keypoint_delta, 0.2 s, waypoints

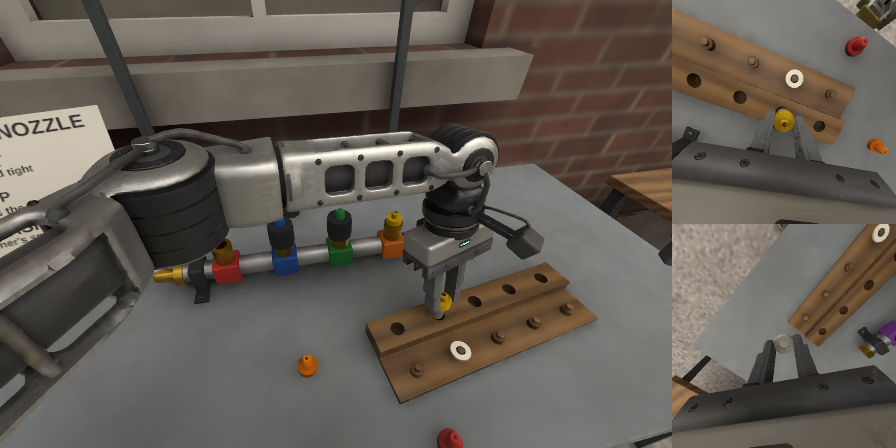R 419 256 239, 0 100 0, -94 0 33, 25. L 154 358 257, 10 98 -17, -88 0 -47, 27. Base. Camera 1250, 0 65 76, 100 0 0

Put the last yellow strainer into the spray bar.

R463497520496500501504500499 L468477500504500502496500498 B499500500
